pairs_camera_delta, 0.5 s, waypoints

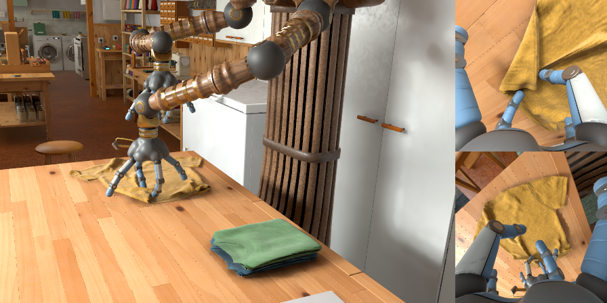R -252 -133 1764, -3 96 29, 61 25 -75, 35, tips 0 -27 178, 140 0 161, 0 27 179, -140 0 161. L -262 124 1530, -3 96 29, -62 -24 74, 54, tips 0 37 179, 140 0 160, 0 -37 179, -138 0 161. Base. Camera 1440, 3 -96 -28

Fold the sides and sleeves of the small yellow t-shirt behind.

R: position x=+0 y=+0 z=+0 grip=+1 index index_x=+0 index_y=+0 index_z=+0 middle middle_x=+0 middle_y=+0 middle_z=+0 ring ring_x=+0 ring_y=+0 ring_z=+0 | L: position x=+0 y=+0 z=+0 grip=-35 thumb thumb_x=+0 thumb_y=-21 thumb_z=-2 index index_x=-1 index_y=+0 index_z=+0 middle middle_x=+0 middle_y=+16 middle_z=-4 ring ring_x=-2 ring_y=+0 ring_z=-1 | base forward=+0 left=+0 turn_left=+0.0
